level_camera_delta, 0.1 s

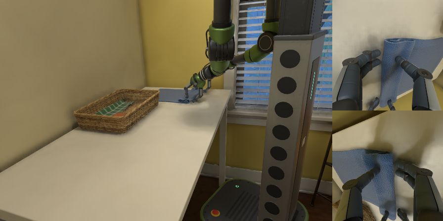R 203 415 1484, -37 91 17, 83 41 -39, 32, tips 0 -25 145, 12 23 147, -12 25 146. L 122 416 1304, -36 92 17, -83 -40 38, 31, tips 0 25 145, 12 -23 146, -12 -23 147. Base. Camera 1220, -2 35 94, 100 7 0

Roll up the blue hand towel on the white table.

R499501501501500502493t500504500i500495500m500496500 L499502501501500502493t500496500i500504500m500505500 B500500500
